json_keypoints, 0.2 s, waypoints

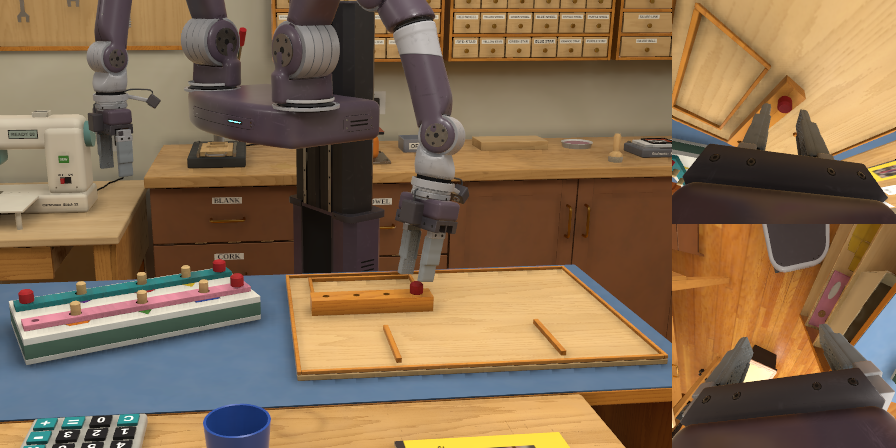R 323 -132 167, 0 0 -100, 0 100 0, 94. L 83 540 75, 21 0 -98, -1 100 0, 37. Base. Camera 925 1454 501, -57 -77 -27, -80 60 0
{"right": {"points": [323.0, -132.2, 287.2, 322.8, -189.4, 167.3, 322.9, -75.4, 167.1]}, "left": {"points": [58.0, 539.9, 191.8, 83.1, 568.9, 74.5, 83.5, 511.4, 74.5]}, "base": [0.0, 0.0, 0.000]}

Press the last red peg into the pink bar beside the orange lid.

{"right": {"points": [323.1, -132.2, 287.1, 323.0, -189.3, 167.2, 323.0, -75.3, 167.1]}, "left": {"points": [58.8, 539.7, 175.7, 82.9, 569.2, 58.4, 83.9, 511.8, 58.2]}}
